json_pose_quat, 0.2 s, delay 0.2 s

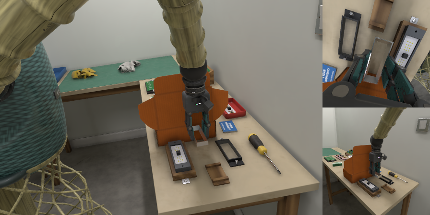R 641 -78 96, 0 1 -100, -100 2 0, 38. Camera 456 -809 549, 9 90 -42, 98 -15 -12
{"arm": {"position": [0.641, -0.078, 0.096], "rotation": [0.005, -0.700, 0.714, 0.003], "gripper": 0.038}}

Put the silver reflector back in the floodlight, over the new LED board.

{"arm": {"position": [0.567, -0.100, 0.092], "rotation": [0.006, -0.697, 0.717, 0.003], "gripper": 0.035}}
